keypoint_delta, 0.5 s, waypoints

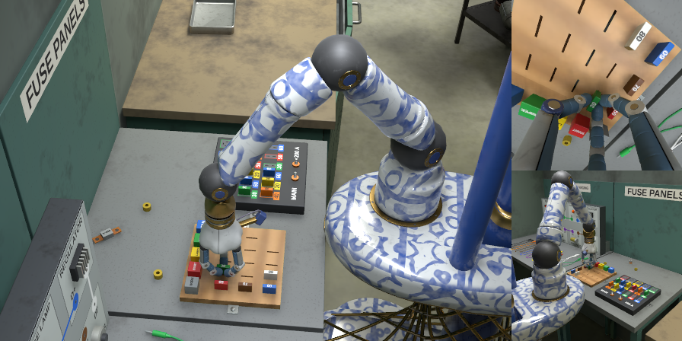R -57 1171 968, 1 100 -1, -7 -1 -100, 10, tips 0 -17 147, 11 6 146, -7 5 147. Base. Camera 1212, 1 68 74, 100 -1 0

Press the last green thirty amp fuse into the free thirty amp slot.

R510445533503501536497500464t500538472i459476456m539477455 B500500500
